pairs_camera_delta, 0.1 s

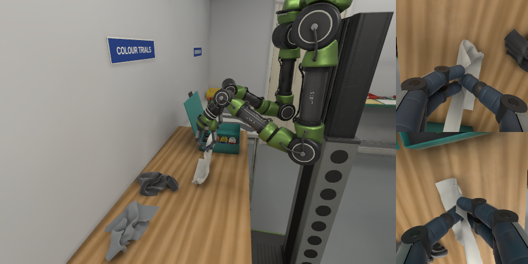R 92 -28 1149, 0 92 38, 95 12 -28, 0, tips 0 -5 146, 12 2 147, -12 5 148. L 38 68 920, 1 92 39, -99 -5 13, 0, tips 0 8 145, 12 -5 146, -12 -7 146. Base. Camera 1494, 0 -92 -38

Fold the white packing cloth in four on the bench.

R: position x=+38 y=+37 z=+8 thumb thumb_x=+0 thumb_y=+24 thumb_z=-14 index index_x=+0 index_y=-17 index_z=-9 middle middle_x=+0 middle_y=-20 middle_z=-11 | L: position x=+38 y=+38 z=+7 rotation rx=+0.1 ry=+0.1 rz=+0.0 thumb thumb_x=+0 thumb_y=-20 thumb_z=-11 index index_x=+0 index_y=+16 index_z=-8 middle middle_x=+0 middle_y=+15 middle_z=-7 | base forward=+0 left=+0 turn_left=+0.0
